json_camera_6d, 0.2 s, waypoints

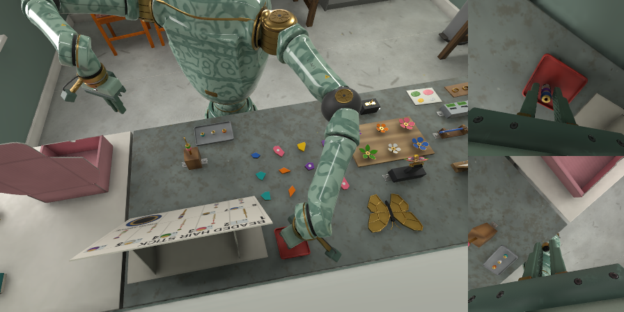R -366 -151 734, 6 48 88, -93 -30 22, 13. L 185 239 687, 5 48 87, -88 43 -18, 25. Base. Camera 756, -5 -48 -87
{"right": {"position": [-0.366, -0.151, 0.734], "rotation": [-0.373, 0.824, -0.426, -0.926, -0.303, 0.225], "gripper": 0.013}, "left": {"position": [0.185, 0.239, 0.687], "rotation": [0.466, 0.762, -0.450, -0.883, 0.431, -0.184], "gripper": 0.025}, "base": [0.000, 0.000, 0.000]}

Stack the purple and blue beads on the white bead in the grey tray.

{"right": {"position": [-0.366, -0.151, 0.734], "rotation": [-0.373, 0.824, -0.426, -0.926, -0.303, 0.225], "gripper": 0.007}, "left": {"position": [0.185, 0.239, 0.686], "rotation": [0.465, 0.762, -0.451, -0.884, 0.430, -0.185], "gripper": 0.009}, "base": [0.000, 0.000, 0.000]}
